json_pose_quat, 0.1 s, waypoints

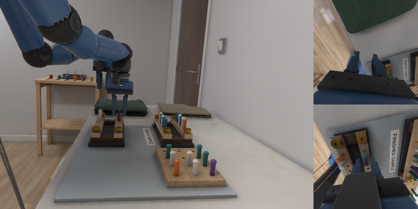R 474 191 870, 0 0 -100, 96 -28 0, 29. L 464 431 938, 0 0 -100, 68 -73 0, 38. Base. Camera 232 -641 1067, 43 89 -18, 90 -42 7
{"right": {"position": [0.474, 0.191, 0.870], "rotation": [0.000, -0.800, -0.600, 0.000], "gripper": 0.029}, "left": {"position": [0.464, 0.431, 0.938], "rotation": [0.001, -0.930, -0.368, 0.001], "gripper": 0.038}, "base": [0.000, 0.000, 0.000]}

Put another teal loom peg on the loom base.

{"right": {"position": [0.475, 0.186, 0.898], "rotation": [-0.002, -0.803, -0.595, -0.001]}, "left": {"position": [0.463, 0.431, 0.938], "rotation": [0.002, -0.933, -0.361, 0.002]}, "base": [0.000, -0.001, 0.000]}
